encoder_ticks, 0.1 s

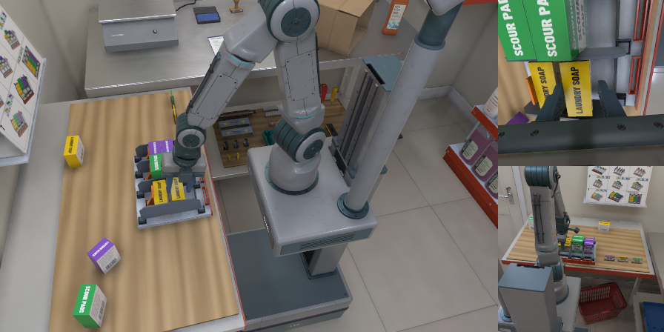R joints -21 8 -20 144 9 15 82, 399 8 88, 23 0 -97, -97 -2 -23, 45. Torso joints 531. Base. Camera 379 640 918, -18 -62 -77, -97 23 4
1810,2137,1817,3685,2149,2224,2981,45,531,0,0,2048

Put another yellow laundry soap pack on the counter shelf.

1810,2137,1817,3686,2149,2222,2981,50,531,0,0,2048
